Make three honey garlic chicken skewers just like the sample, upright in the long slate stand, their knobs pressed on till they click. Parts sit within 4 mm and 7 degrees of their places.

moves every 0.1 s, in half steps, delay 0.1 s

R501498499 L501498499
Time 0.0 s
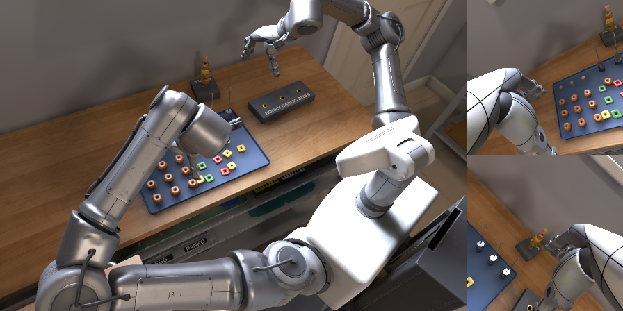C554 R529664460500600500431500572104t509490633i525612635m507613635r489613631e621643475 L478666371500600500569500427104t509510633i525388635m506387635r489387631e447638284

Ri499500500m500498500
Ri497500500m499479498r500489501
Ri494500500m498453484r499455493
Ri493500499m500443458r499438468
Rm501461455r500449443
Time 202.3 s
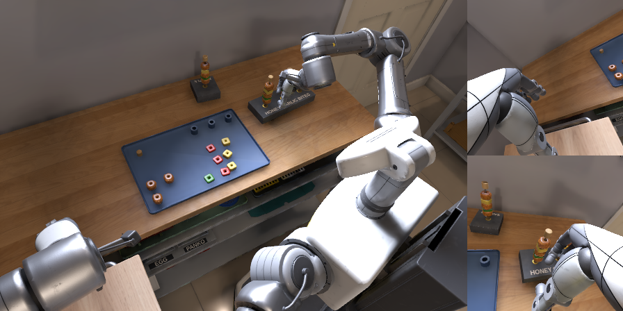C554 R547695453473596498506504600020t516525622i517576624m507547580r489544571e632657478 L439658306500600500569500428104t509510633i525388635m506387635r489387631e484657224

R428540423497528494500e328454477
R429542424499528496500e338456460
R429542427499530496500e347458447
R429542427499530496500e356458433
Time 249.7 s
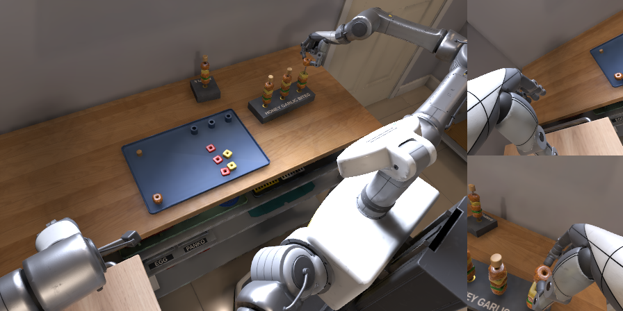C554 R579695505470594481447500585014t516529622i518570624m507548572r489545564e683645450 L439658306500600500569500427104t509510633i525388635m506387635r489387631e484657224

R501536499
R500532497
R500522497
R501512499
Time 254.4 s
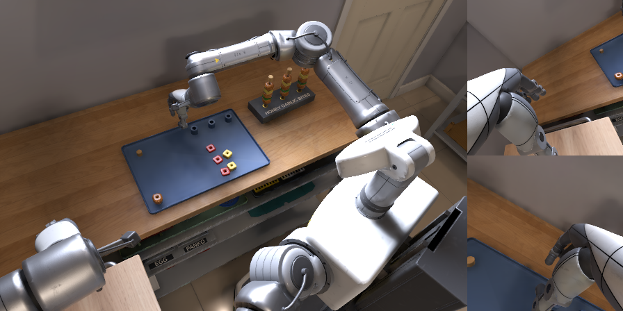C554 R462712440485598490449501586021t515525622i517576624m507547580r489543571e562645457 L438658306500600500569500428104t509510633i525388635m506387635r489387631e484657224

R415536453
R420534456503500500500
R432530464503500500500
R449522473
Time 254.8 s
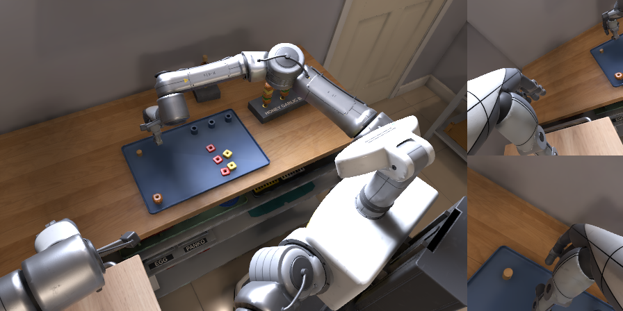C554 R443721430488599492450501587021t515525622i517576624m507547580r489543571e543653441 L438658306500600500569500428104t509510633i525388635m506387635r489387631e484657224

R470512484
R486504494
R496500498
hold
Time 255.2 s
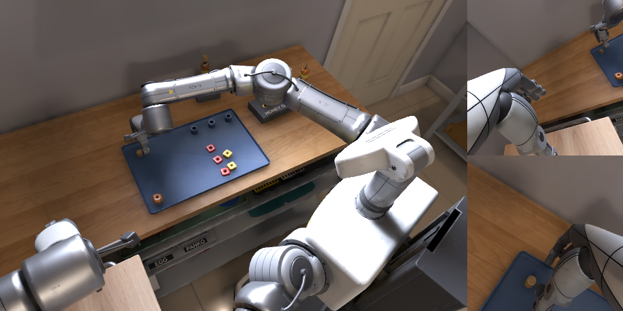C554 R435725425488599493450500587021t515525622i517576624m507547580r489543571e537658433 L438658306500600500569500427104t509510633i525388635m506387635r489387631e484657224

hold
hold
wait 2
R506496503
hold
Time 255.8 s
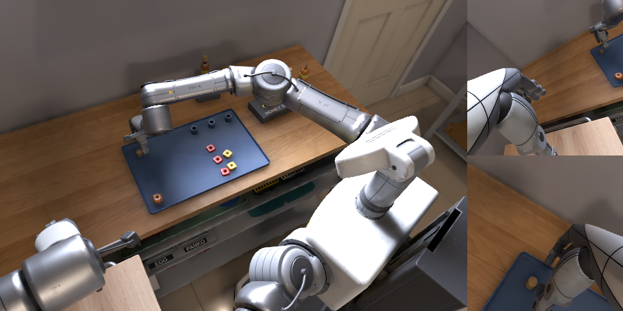C554 R435725425487599493450500587021t515525622i517576624m507547580r489543571e537658433 L438658306500600500569500428104t509510633i525388635m506387635r489387631e484657224

hold
hold
R500516497501500499500t500503500i500496500
R499538496t501505500i501495500
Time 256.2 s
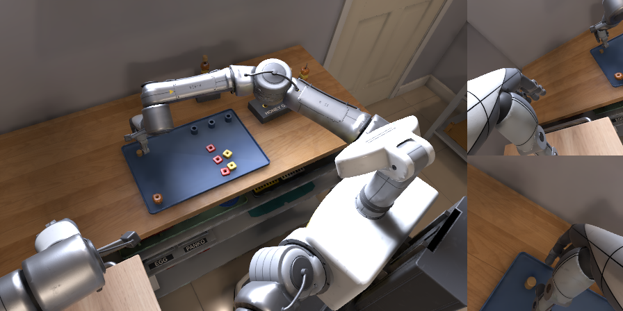C554 R435725425487599493450500587021t515525622i517576624m507547580r489543571e537658433 L438658306500600500569500427104t509510633i525388635m506387635r489387631e484657224

R497548494i501495500
R497544494t500502500i500498499
R500530497t500504499i500495498m500500498r500500497
R501516499500498500500t500501500i500499500m500500501r499500500
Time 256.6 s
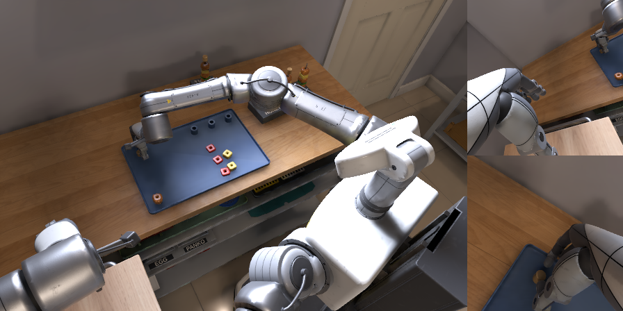C554 R434734425488599493450500587013t516529622i518571624m507547580r489543571e535663431 L438658306500600500569500428104t509510633i525388635m506387635r489387631e484657224

Rt500503500i500497500m499500500r500500499
R503500500500500500500t500500501i500502501m499500501r500500502
Rm500500501
Rt500499500r500500501
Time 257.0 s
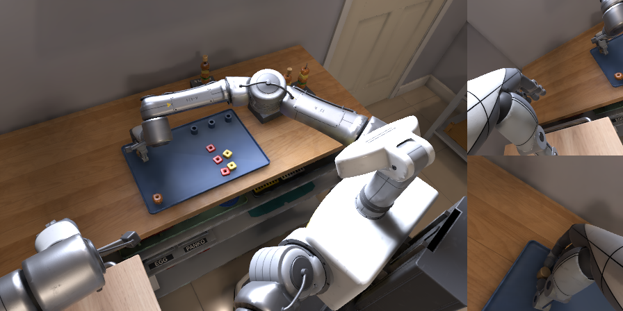C554 R434736424488599493450500586010t517532622i518569623m506547579r489543570e534665430 L438658306500600500569500427104t509510633i525388635m506387635r489387631e484657224

Rt500502500i500498500
Rt501505500i500495500
Rt501505500i500495500
Rt501505500i501495500
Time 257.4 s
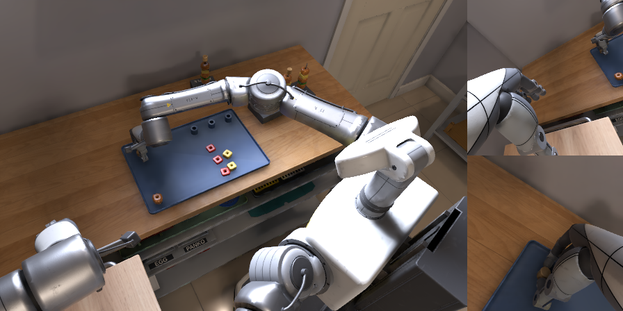C554 R434736424488599493450500586006t517535623i518567624m507547580r489543571e534665430 L438658306500600500569500428104t509510633i525388635m506387635r489387631e484657224

Rt500501499i500499499
Rt500504499i500496498m500500498r500500498
R503494500t501506498i501494497m500500496r500500497
R503476500t500506498r500500497
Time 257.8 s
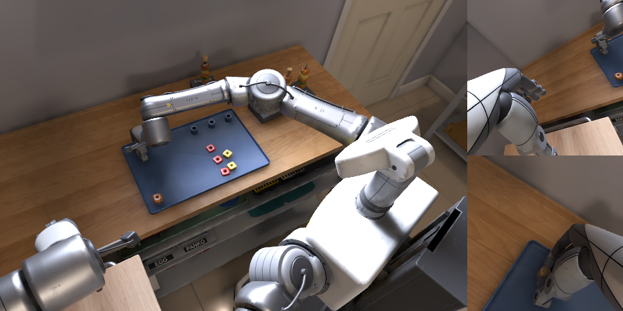C554 R434736424488599493450500586004t517536622i518566624m507547579r489543570e534665430 L438658306500600500569500427104t509510633i525388635m506387635r489387631e484657224

R506454500t500506498i501494498m500500497r500500497
R519440509t500506498m500500497r500500497
R536434522t500506499m500500497r500500497
R558440537t500506499m500500497r500501497
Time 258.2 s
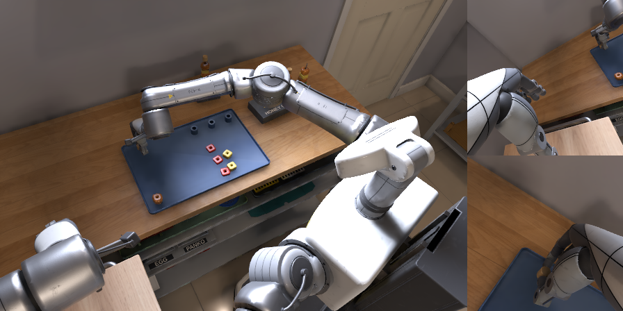C554 R436727426488599493450500586004t517536622i518566624m507547575r489544566e536660432 L438658306500600500569500427104t509510633i525388635m506387635r489387631e484657224

R574450549m500500497r500501497
R586458557
R592460560t500506498m500500497r500501497
R592462560499498499500
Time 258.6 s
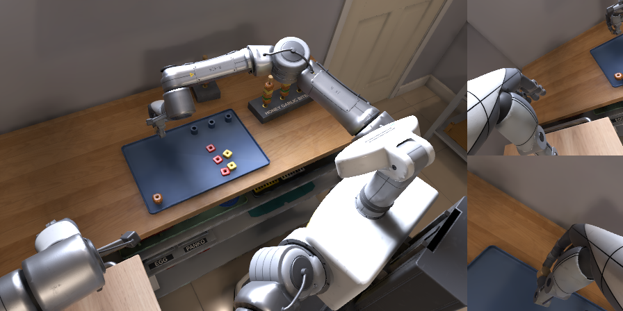C554 R452716437488599494450499586004t517536623i518566624m507547571r489545563e549649447 L438658306500600500569500427104t509510633i525388635m506387635r489387631e484657224

R592462560
R592462560t500506498m500501498r500501499
R592462560
R592464560
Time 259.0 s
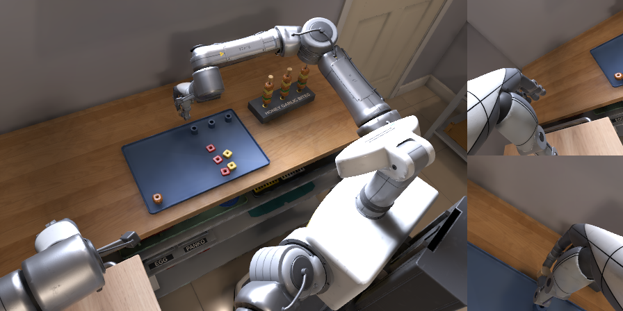C554 R471709450488599493449500586004t517537622i518566624m507548568r489546560e568642461 L438658306500600500569500427104t509510633i525388635m506387635r489387631e484657224

R593464561
R593462561
R592462560
R592464560500498497500
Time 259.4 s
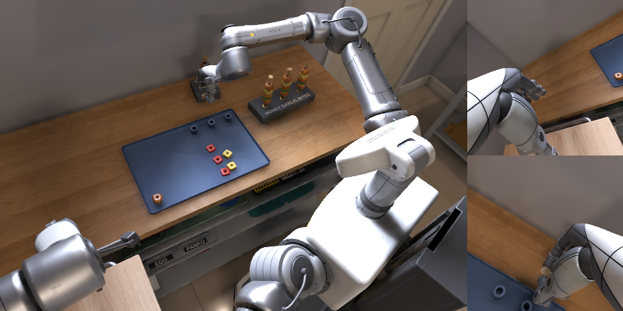C554 R490701463488599493449500586004t517537622i518566624m507548568r489546560e590638469 L438658306500600500569500427104t509510633i525388635m506387635r489387631e484657224

R592464560
R593466561
R595468560e602494502
R596470556
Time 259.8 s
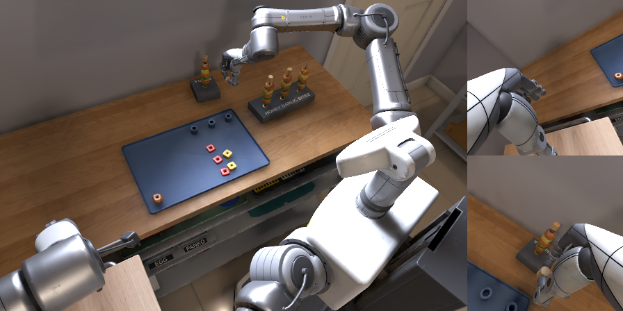C554 R509694476488599493448500585004t517537622i518566624m507548568r489546560e612636473 L438658306500600500569500427104t509510633i525388635m506387635r489387631e484657224

R599472553
R601478552500498500500
R601484552
R604488549
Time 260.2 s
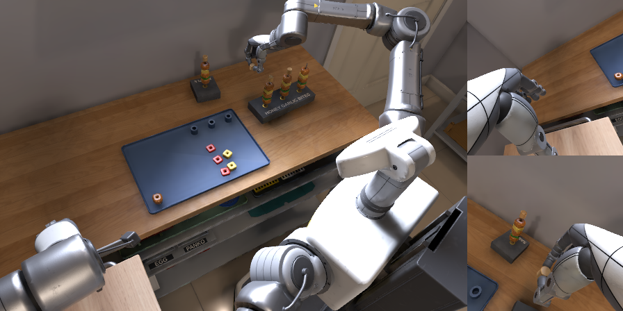C554 R530688488488599493447499585004t517537622i518566624m507548568r489546560e635637472 L438658306500600500569500427104t509510633i525388635m506387635r489387631e484657224

R604490546
R605494542
R606496539e585508463
R607502538e581508459
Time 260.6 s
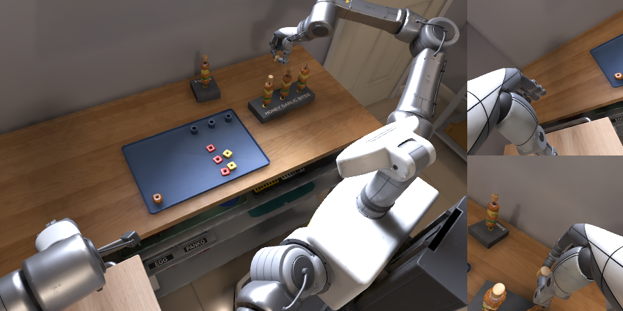C554 R553687498488599493447499585004t517537622i518566624m507548568r489546560e656640466 L439658306500600500569500427104t509510633i525388635m506387635r489387631e484657224

R606504537499498499500
R595506530
R579506525500500500500
R557504519
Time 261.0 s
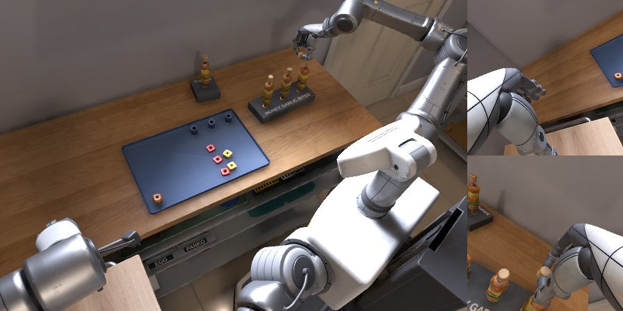C554 R574688506489599493446500584004t517537622i518566624m507548568r489546560e673642457 L439658306500600500569500427104t509510633i525388635m506387635r489387631e484657224

R536502510
R521500505
R510500502
hold
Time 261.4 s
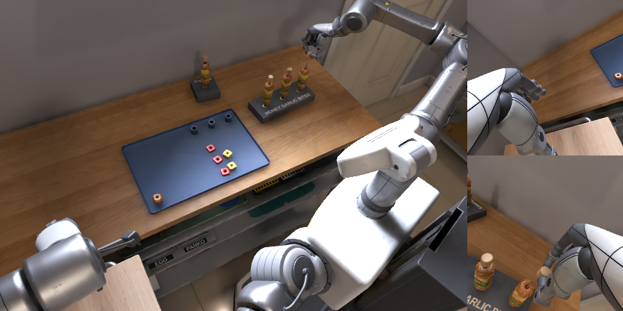C554 R581689508488599493447500585004t517537622i518566624m507548568r489546560e678643453 L439658306500600500569500428104t509510633i525388635m506387635r489387631e484657224

hold
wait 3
R502498496
R500500494
hold
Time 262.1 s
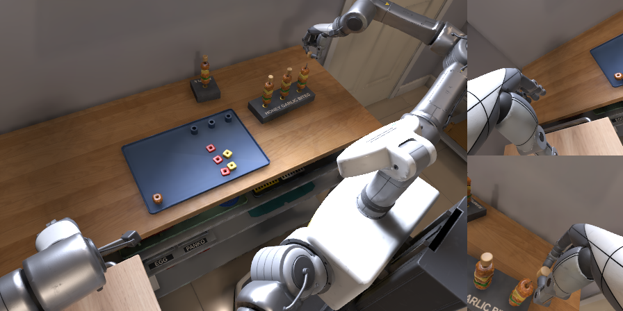C554 R581689508489599493447500585004t517537622i518566624m507548568r489546560e679643453 L439658306500600500569500427104t509510633i525388635m506387635r489387631e484657224

hold
hold
R499504496
R499510490
R498512489501500501500
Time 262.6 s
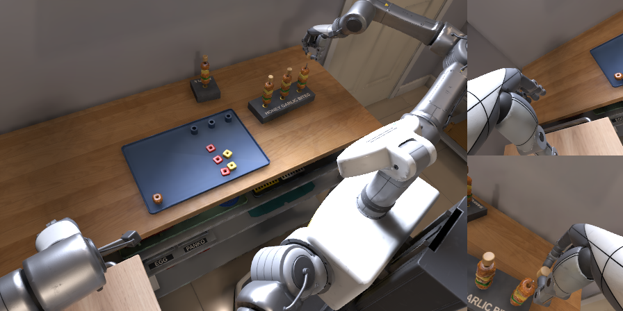C554 R580690507489599493447500585004t517537622i518566624m507548568r489546560e679643453 L439658306500600500569500427104t509510633i525388635m506387635r489387631e484657224

R499512490t500505498m500501500
R500510494
R502508496
R500510497
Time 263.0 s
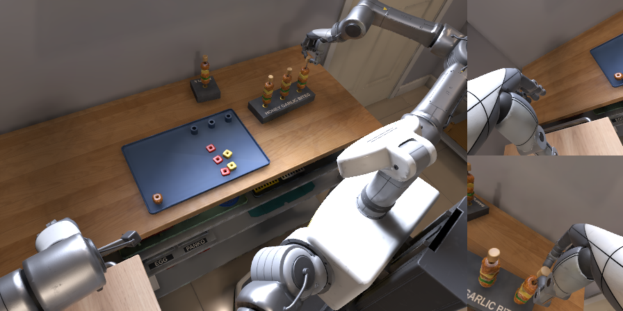C554 R580693506488599493447499585005t517536622i518566624m507549568r489546560e679643453 L439658306500600500569500428104t509510633i525388635m506387635r489387631e484657224

R501510499
R501510499
R501512499
R501510499
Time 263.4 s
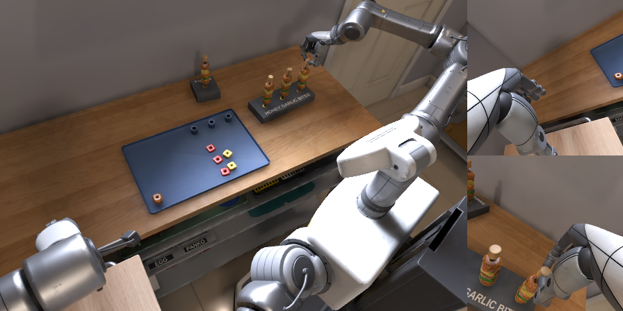C554 R580695506488599493447499585005t517536622i518566624m507549568r489546560e679644453 L439658306500600500569500427104t509510633i525388635m506387635r489387631e484657224

R501506499
hold
hold
hold
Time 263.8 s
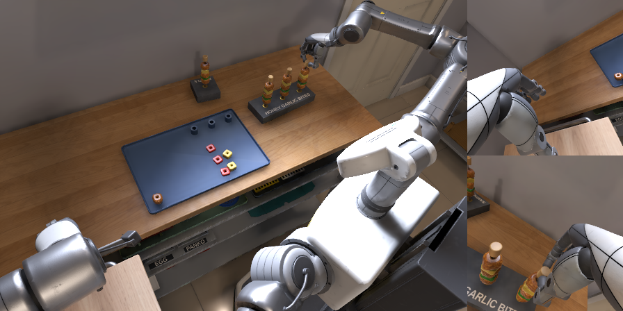C554 R580696505488599493447499585005t517536622i518566624m507549568r489546560e679644453 L439658306500600500569500427104t509510633i525388635m506387635r489387631e484657224

Rt500503500i501497499
Rt500501500i500499500
Rt500499500i500501500
hold
Rt500499499i500501499
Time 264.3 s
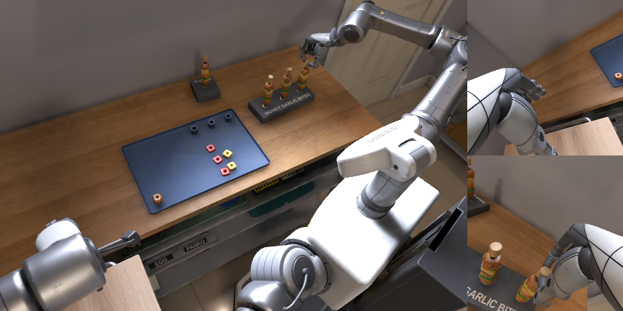C554 R580696506488599493447499585006t517535622i518567624m507549568r489546560e679644453 L439658306500600500569500427104t509510633i525388635m506387635r489387631e484657224

Rt500499500i500501500
Rt499496500i499504500
hold
Rm500499505r500498504
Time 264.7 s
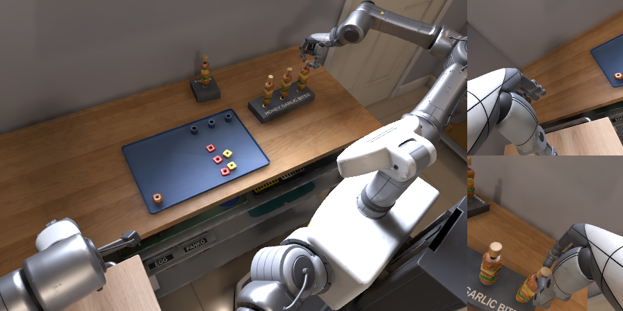C554 R580696506488599493447499585009t517533622i518569624m507549568r489546560e679644453 L439658306500600500569500427104t509510633i525388635m506387635r489387631e484657224

Rm500499506r500499506
R501492499t500499500m500500506r500499507
R501482499m500500506r500499506
R501474499m500499506r500499505
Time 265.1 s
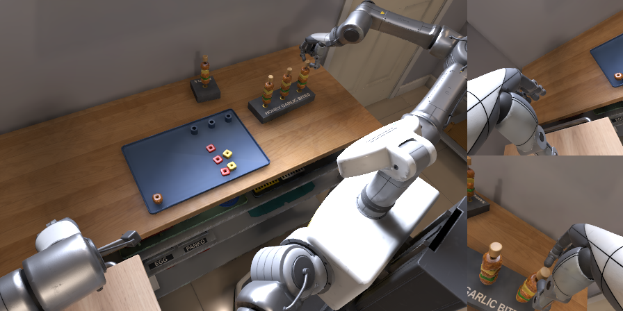C554 R580696506488599493447499585013t516531622i518572624m507548574r489545566e679644453 L439658306500600500569500427104t509510633i525388635m506387635r489387631e484657224

R501472499
R501480499500500497500
R501490499
Rm500500501
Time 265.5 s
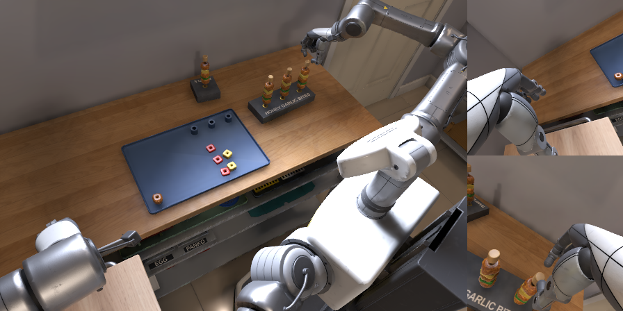C554 R580691506489599493447500585013t516530622i518572624m507547579r489544571e679643453 L439658306500600500569500427104t509510633i525388635m506387635r489387631e484657224

hold
hold
R503500500t501503500i501496500
R503502500t501505500i501495500
R501502499i501495500
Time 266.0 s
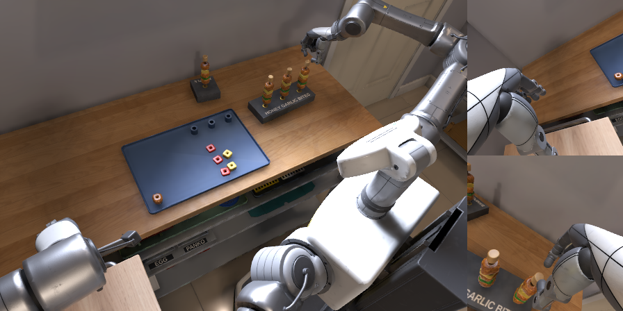C554 R580691506489599493447500585010t517532622i518570624m507547580r489544571e679643453 L439658306500600500569500427104t509510633i525388635m506387635r489387631e484657224

R501502499t501505500i500495500
R501502499t501505500i500495500
Rt501505500i501495500
R501500499t501505500i501494500
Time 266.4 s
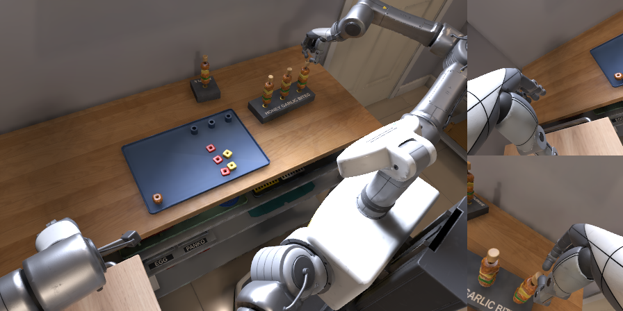C554 R580692506489599493447500585000t518539622i519563624m507547580r489544571e679643453 L439658306500600500569500427104t509510633i525388635m506387635r489387631e484657224

R501502499t501505500i501494500
Rt501505500i500494499
R501502499t500501500i500499499
Rt501509496i502490494m500500499r500500499
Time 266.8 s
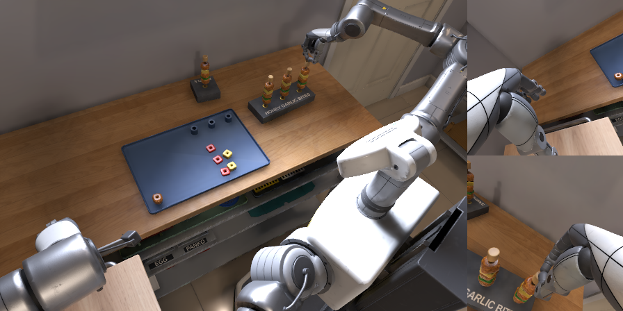C554 R580692506489599493447500585000t518543622i519557624m507547580r489544571e679643453 L439658306500600500569500427104t509510633i525388635m506387635r489387631e484657224

R503502497t500505498i501494497m500500496r500500497
R503508497t501509497i502491496r500500497
R503514500t500502499i500497499m500500496r500500497
R504518502i500499499m500500497r500500497
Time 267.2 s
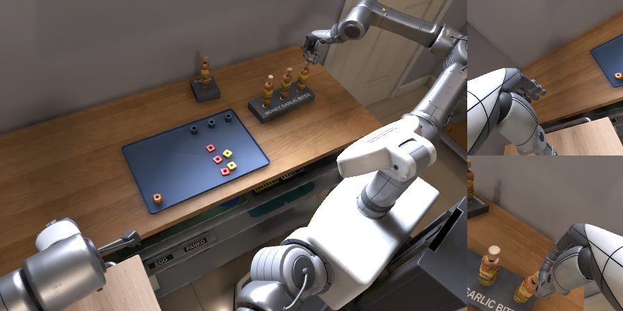C554 R580693506489599493447500585000t519544622i521555623m507547576r489544568e679644453 L439658306500600500569500427104t509510633i525388635m506387635r489387631e484657224

R506524500t503514494i502487492m500500497r500500497
R504526502t503528486i505476483m500500497r500501497
R504528502t505536479i507470475m500500497r500501497
Rt504534480i507471476m500500497
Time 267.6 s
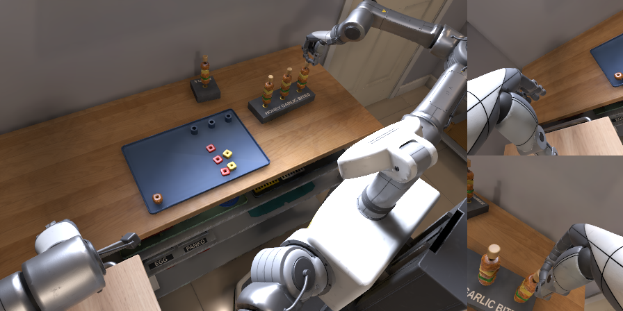C554 R580694506488599494447499585000t519545620i520554621m507547572r489544564e679644453 L439658305500600500569500427104t509510633i525388635m506387635r489387631e484657224

R504524502t499496503i499503504m499500508r500499508
R501510501t499499503i499501504
R500498500
R500498500
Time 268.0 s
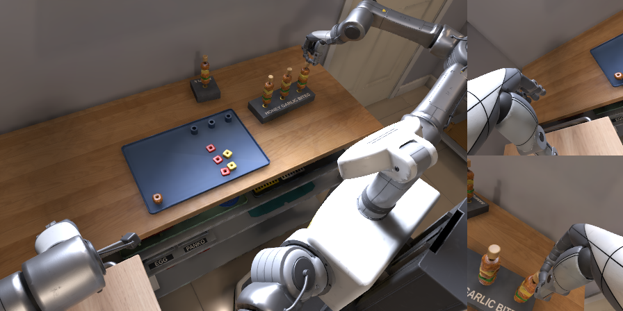C554 R580694506489599494447500585000t519543621i520555622m507547579r489544571e679644453 L439658306500600500569500428104t509510633i525388635m506387635r489387631e484657224

R501500499t500503499i500497499
Rt502519491i504483489m500500498r500500497
Rt504531481i507472477m500500496
Rt505535477i508469472r500500497
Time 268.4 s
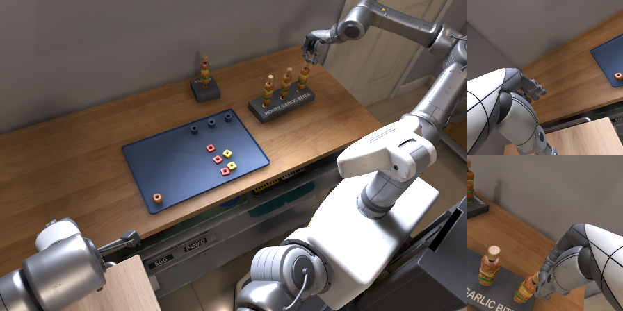C554 R580694506489599493447500585000t519544622i520554623m507547578r489544570e679644453 L439658306500600500569500428104t509510633i525388635m506387635r489387631e484657224

R503498497t505535478i508470473m500500498r500500498
R503490497t502523487i505481484r500500499
R501480499t499498498i500504498m500500502r500500502
R501474499t497480501i497523502m500499504r500500504
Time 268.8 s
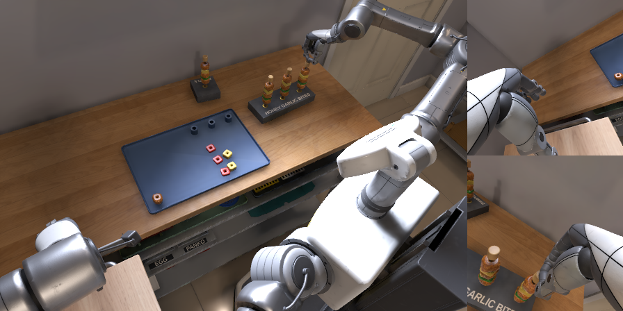C554 R580693506489599493447500585000t519544621i520554621m507547576r489544568e679644453 L439658306500600500569500427104t509510633i525388635m506387635r489387631e484657224

R501472499t496479502i496524503
R501464499i497518502m500500502
R504454496i499506500m500501501
R514444479
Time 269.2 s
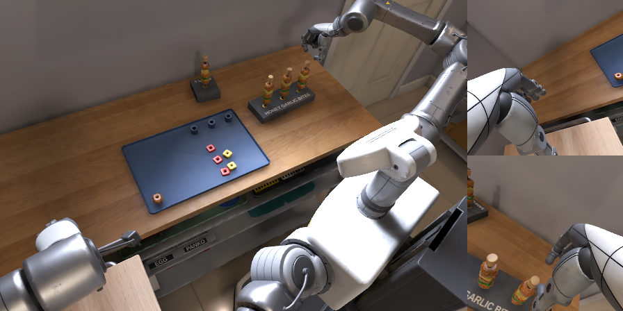C554 R580686506489599493447500585022t515524622i517578624m507546580r489544571e679643453 L439658306500600500569500427104t509510633i525388635m506387635r489387631e484657224

R526438457
R537448440
R545466430
R539482438
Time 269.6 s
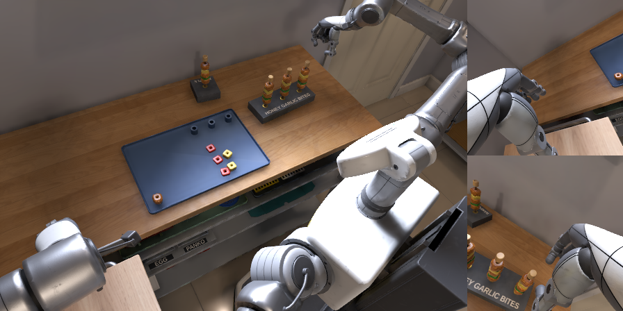C554 R586675496489599494447499585023t515523623i517579624m507547580r489544571e684642448 L439658306500600500569500427104t509510633i525388635m506387635r489387631e484657224

R529488452
R519494470e515510487
R512496484
hold
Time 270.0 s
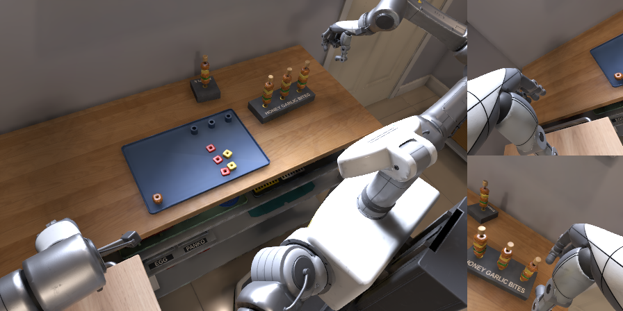C554 R592672487489599494447499585023t515523623i517579624m507547580r489544571e690644441 L439658306500600500569500428104t509510633i525388635m506387635r489387631e484657224

hold
R501498499
hold
hold
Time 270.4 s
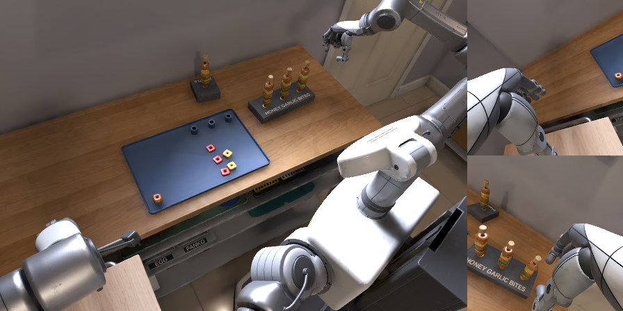C554 R592672487489599493447500585023t515523623i517579624m507547580r489544571e691644441 L439658306500600500569500427104t509510633i525388635m506387635r489387631e484657224

hold
hold
hold
hold
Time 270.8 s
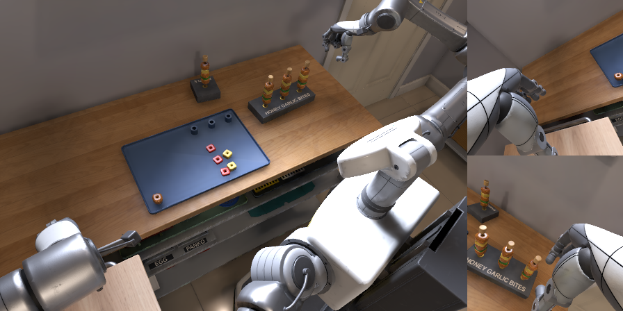C554 R592672487489599493447500585023t515523623i517579624m507547580r489544571e691644441 L439658306500600500569500427104t509510633i525388635m506387635r489387631e484657224

done
